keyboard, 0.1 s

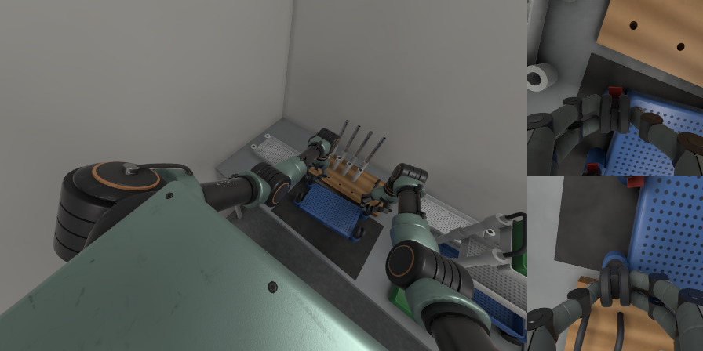R 453 690 312, 0 100 0, -91 0 42, 26, tips 0 -21 146, 12 22 146, -12 22 146. L 232 689 474, 0 100 0, 92 0 -39, 25, tips 0 21 146, 12 -21 147, -12 -21 147. Base. Head 37 55. Camera 768, 0 82 57, 100 0 0

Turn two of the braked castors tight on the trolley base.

R> d1 s1 e11 x15 thumb 0 -1 0 L> d1 s1 e11 x15 thumb 0 -2 -2 index 0 2 -1 middle 0 0 -1
